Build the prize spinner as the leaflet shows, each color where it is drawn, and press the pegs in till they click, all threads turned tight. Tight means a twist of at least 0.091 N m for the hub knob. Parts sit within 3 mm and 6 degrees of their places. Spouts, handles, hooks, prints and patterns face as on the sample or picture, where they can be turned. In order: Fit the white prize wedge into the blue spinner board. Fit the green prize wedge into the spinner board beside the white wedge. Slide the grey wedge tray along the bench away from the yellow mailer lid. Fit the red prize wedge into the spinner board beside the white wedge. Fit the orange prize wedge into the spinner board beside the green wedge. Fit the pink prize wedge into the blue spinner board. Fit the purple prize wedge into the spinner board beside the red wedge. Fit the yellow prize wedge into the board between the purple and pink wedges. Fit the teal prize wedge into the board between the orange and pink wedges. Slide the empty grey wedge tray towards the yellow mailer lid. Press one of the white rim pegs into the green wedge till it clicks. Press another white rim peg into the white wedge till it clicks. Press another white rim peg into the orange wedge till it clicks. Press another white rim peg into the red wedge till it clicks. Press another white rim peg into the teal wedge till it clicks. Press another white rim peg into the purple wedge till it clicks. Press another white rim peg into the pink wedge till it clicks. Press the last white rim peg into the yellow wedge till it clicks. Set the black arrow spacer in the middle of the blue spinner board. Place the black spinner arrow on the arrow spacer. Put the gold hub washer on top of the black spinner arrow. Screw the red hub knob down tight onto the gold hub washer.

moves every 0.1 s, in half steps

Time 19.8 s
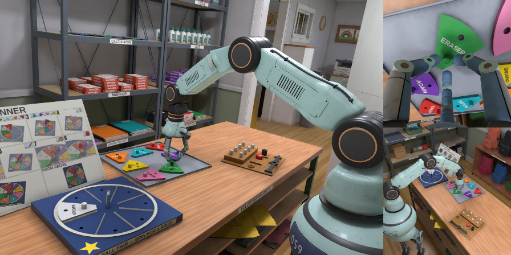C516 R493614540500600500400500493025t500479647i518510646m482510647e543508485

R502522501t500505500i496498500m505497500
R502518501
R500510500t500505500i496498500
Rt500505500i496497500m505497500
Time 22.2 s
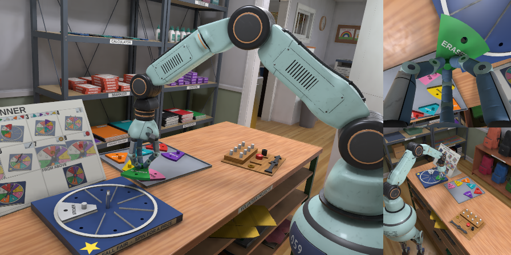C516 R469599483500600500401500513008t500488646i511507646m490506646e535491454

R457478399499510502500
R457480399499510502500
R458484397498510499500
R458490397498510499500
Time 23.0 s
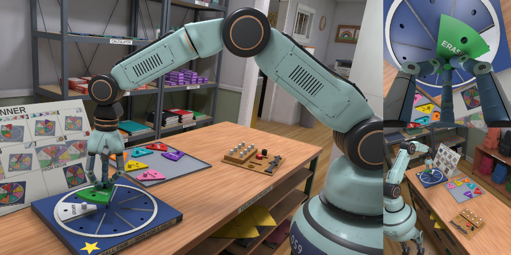C516 R451598440500600500404500528008t500488646i511507646m490506646e528495433

R474552440500508500500
R482556461499506502500
R492542479499504502500
R498524491
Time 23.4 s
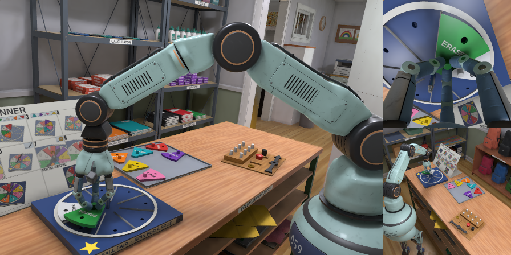C516 R447608433500600500405500532008t500488646i511507646m490506646e523503429

R498508499
hold
Ri487492492
hold
R502502501
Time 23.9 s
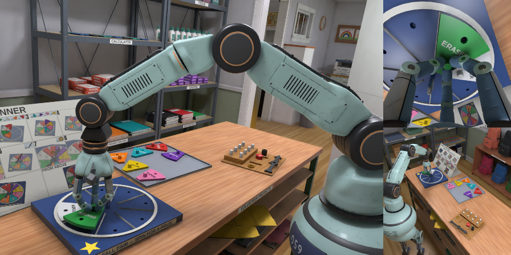C516 R447609433500600500405499532008t500488646i511506646m490506646e523503429

R502506501498500501500
R500510500
R500514500498498501500
R500516500
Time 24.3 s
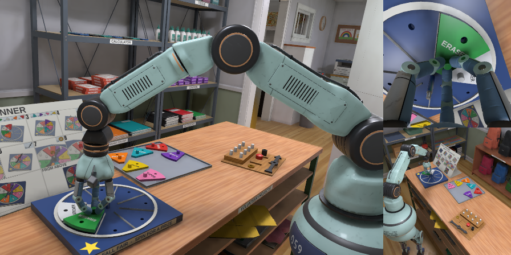C516 R447611433499600499405499531008t500488646i511506646m490506646e522504429

R500514500
R501510498
hold
R501502498
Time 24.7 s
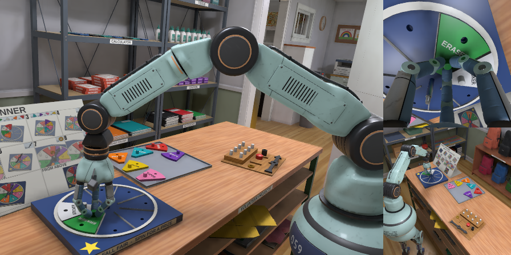C516 R447613433499600498405499531008t500488646i511506646m490506646e522505429

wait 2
Rt500505498i493496497m507496497
Rt500499500i499500500m501500500
Rt500498500i502501500m498501500
Rt500496500i504502500m497502500
Rt500494500i506503500m494504500
Rt500494500m493504500
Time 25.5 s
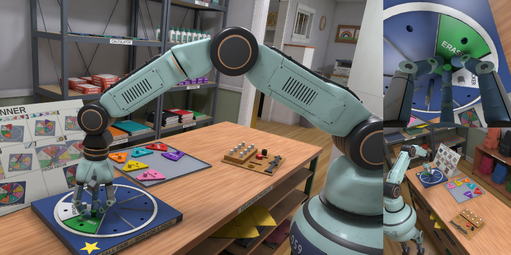C516 R447613433499600498405499531016t500484646i515508646m487507646e522505429

Ri503502500m493504500
hold
R499494502m496502500
R501484502
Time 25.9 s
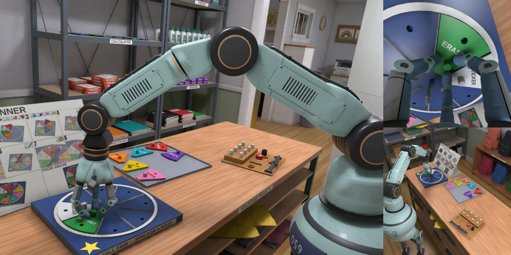C516 R447612433499600498405499531026t500480646i518510646m480511646e522505429

R505468510500496500500m501500500
R511448520500492500500m503499500
R519440535500490500500
R529448555500488500500
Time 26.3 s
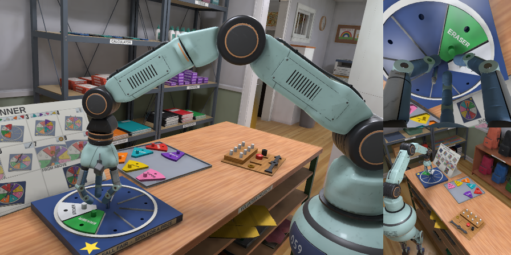C516 R450603437498600498404499527025t500480646i518510646m481511646e526498431

R540468575500484500500
R549486588501484498500
R551500595502484499500
R551508595502484499500
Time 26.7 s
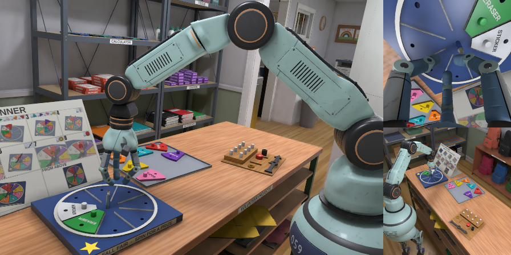C516 R460599455499600498401499515025t500480646i518510646m482511646e532490439

R552512597501484498500
R551514595500484500500
R551516593502484501500
R551516593502484499500
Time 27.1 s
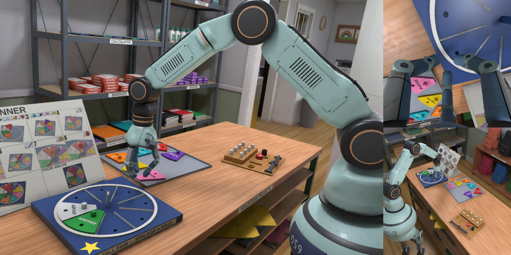C516 R471602475499600499400499503025t500480646i518510646m482511646e536488449

R551516595502484499500
R551516595502484499500
R553518593501484498500
R551518593500484500500
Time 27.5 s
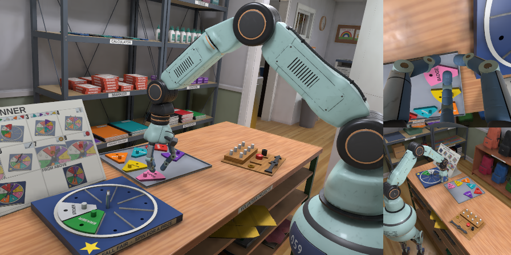C516 R483605496500600499400500490025t500480646i518510646m482511646e540489460

R551520595502484501500
R553522595502484499500
R549526588502486499500
R542530575502488501500
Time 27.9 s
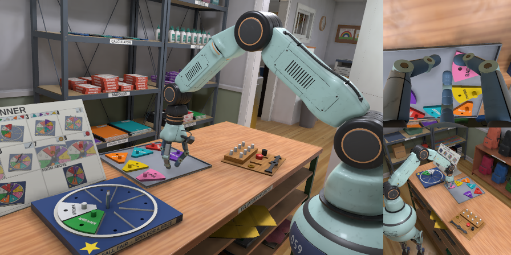C516 R494610516500600499402500479025t500480646i518510646m482511646e543493471

R531528555502490501500
R517520532
R506512514501498498500
R501506504
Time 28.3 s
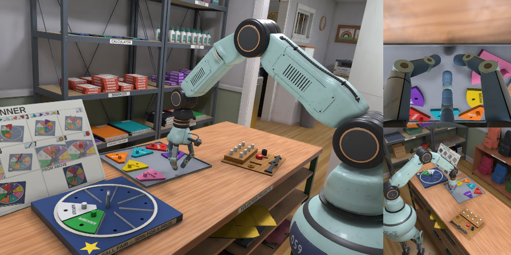C516 R498615524500600500403500474025t500480646i518510646m482511646e544496477

R500502500
hold
hold
R500504500
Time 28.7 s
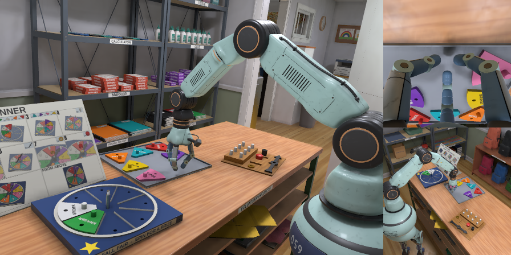C516 R498615524500600500403500474025t500480646i518510646m482511646e544497477

R500510500
R502516501
R504520499
R506520495
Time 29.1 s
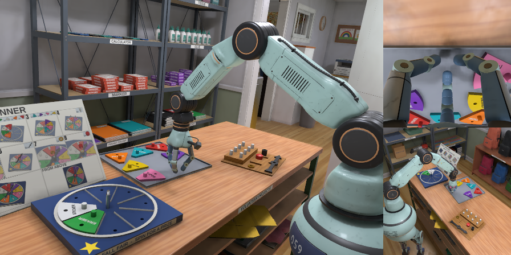C516 R499618524500600500403500474025t500480646i518510646m482511646e543498477

R508514494
R514506488
R521502479
R531502467t500499501
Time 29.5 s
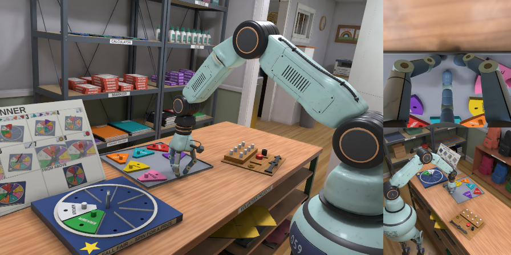C516 R502620521500600500403500474024t500480646i517511646m482511646e544497476

R536500463
R541500462
R541500462
R541500460500500500500
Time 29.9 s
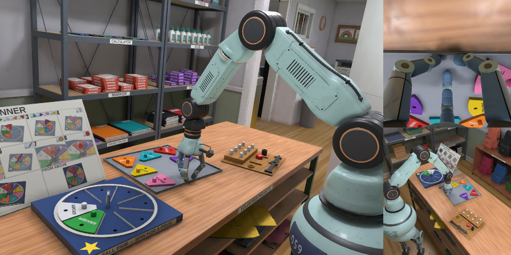C516 R510620513500600500403500474024t500480647i517511646m482511646e547490473

R539500460
R539500460
R539500460t500498500
R536500463
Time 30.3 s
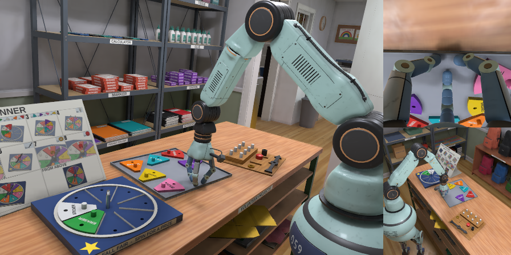C516 R518620505500600500403500474025t500480647i517511646m482511646e550485469

R533500468
R523500478t500499501
R515498486
R506496493
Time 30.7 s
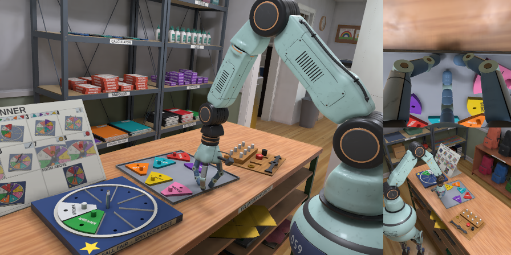C516 R523620499500600500403500474025t500479647i517510646m482511646e551482467

hold
R500498500
hold
Rt500501499
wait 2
R499492502
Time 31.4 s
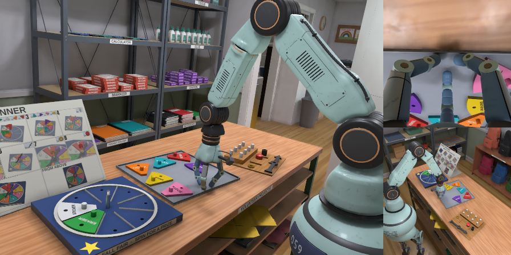C516 R524619499500600500403500474025t500479646i518510646m482511646e552481467

R496484507
R488474526500504500500
R480468546500508500500
R471468569500512500500
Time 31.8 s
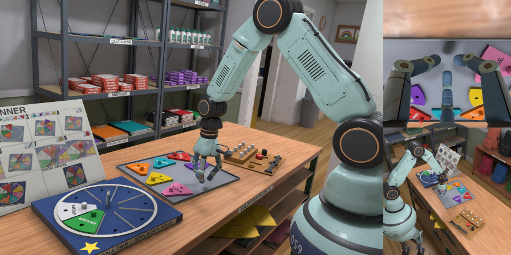C516 R521614505500600500403500477025t500480646i518510646m482511646e553480467

R463474581500514500500
R458478590500514500500
R458482592500514500500
R460486592502516501500
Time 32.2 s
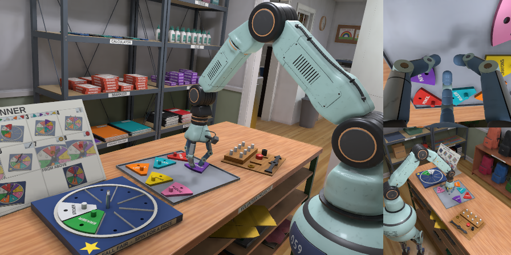C516 R513609523500600499401500487025t500480646i518510646m482511646e552487475

R457490594502516501500
R457494594500514500500
R457498596501514502500
R457504596501516502500
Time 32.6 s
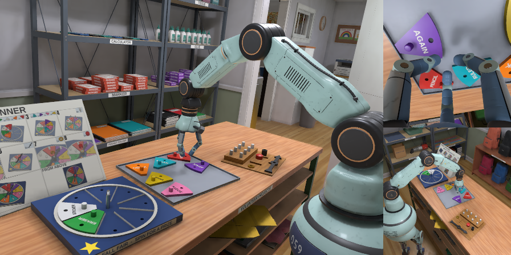C516 R504607544500600499400500499025t500480646i518510646m482511646e549500485

R457508594502516501500
R463514581502512501500
R467518567501510502500
R479518542501506502500
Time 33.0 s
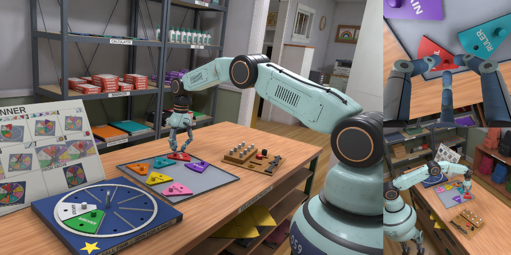C516 R496610561500600499400501509025t500480646i518510646m482511646e547523496

R489514522502504501500
R495506509
hold
hold
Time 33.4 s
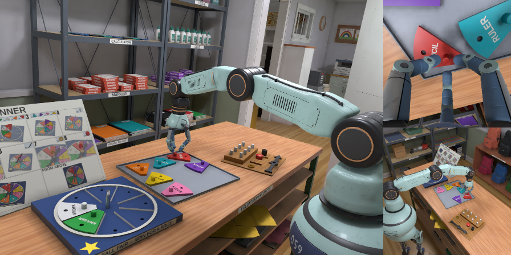C516 R495612564500600500401501511025t500480646i518510646m482511646e546530497

hold
R499502502
R501508502
R501514502
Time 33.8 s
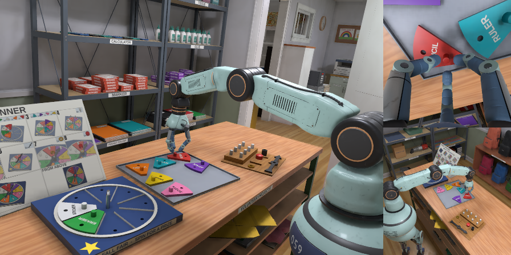C516 R495613564500600500401500510025t500480646i518510646m482511646e546531498

R501516504
R499516504
R499518502t500504500i496498500m503498500
R500514500
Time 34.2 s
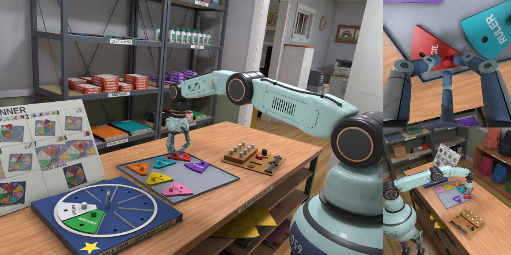C516 R495616565500600500401500510024t500480646i517510646m483510646e546534498

R500508500t500504500i496498500m503498500
R500504500t500504500i496497500m504498500
Rt500504500i496497500m504498500
Rt500504500i496497500m504498500
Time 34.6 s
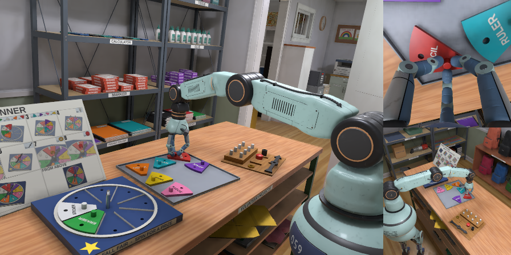C516 R495618565500600500401500510013t500485646i512507647m487508646e546535498

Rt500505500i496497500m504497500
Rt500502499i497498499m502498499
Rt500505497i492495495m507496496
Rt500509494i487493491m512493492
R500494500t500510494i486492491m513492492
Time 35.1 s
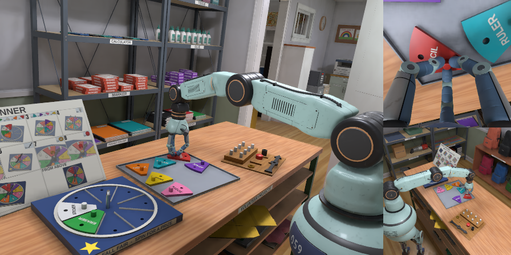C516 R495618565500600500401500510009t500487646i510506646m489507646e546535498

R499486498500498500500t500510495i487493492
R495478488500492500500i488493493m512493493
R490472478500484500500
R483474466500476500500
